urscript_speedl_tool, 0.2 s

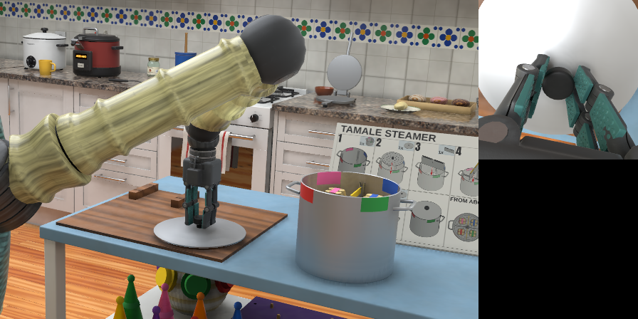R -69 512 1564, 0 100 0, 90 0 -43, 33. Camera 566, 1 23 97, 100 -5 0

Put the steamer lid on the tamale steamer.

speedl(in_tool([0.000, 0.000, 0.000, 0.00, 0.00, 0.00]), a=5)
rq_move(201)
